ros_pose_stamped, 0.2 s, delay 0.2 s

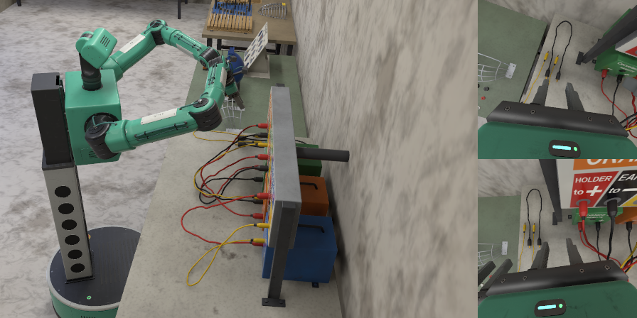R 668 -45 315, 50 -8 -86, -16 -99 0, 36. L 669 106 288, 51 -9 -85, -18 -98 -1, 35. Base. Camera 77 -1748 1287, 27 77 -58, 96 -29 7
right_pose: {position: {x: 0.6678, y: -0.0453, z: 0.3147}, orientation: {x: 0.961, y: -0.080, z: 0.263, w: 0.022}}
right_gripper: {position: 0.0356}
left_pose: {position: {x: 0.6688, y: 0.1057, z: 0.2884}, orientation: {x: 0.958, y: -0.089, z: 0.271, w: 0.022}}
left_gripper: {position: 0.0353}
base: {forward: 0.0000, left: 0.0000, turn_left: 0.000}

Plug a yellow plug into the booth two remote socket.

right_pose: {position: {x: 0.6679, y: -0.0455, z: 0.3146}, orientation: {x: 0.961, y: -0.080, z: 0.263, w: 0.021}}
left_pose: {position: {x: 0.6688, y: 0.1056, z: 0.2883}, orientation: {x: 0.958, y: -0.089, z: 0.271, w: 0.022}}
base: {forward: 0.0229, left: 0.0729, turn_left: 0.060}
